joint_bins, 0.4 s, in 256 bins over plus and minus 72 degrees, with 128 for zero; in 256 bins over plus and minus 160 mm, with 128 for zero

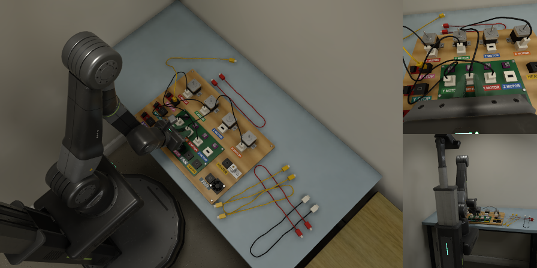R joints -6 42 132 8 -36 -2, 448 -43 55, 68 -1 -74, 0 -100 1, 16. Torso joints 431. Base. Camera 230 -498 1237, 20 32 -93, 74 -67 -7

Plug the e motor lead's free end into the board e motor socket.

128 134 128 127 123 129 0 128 128 128 128
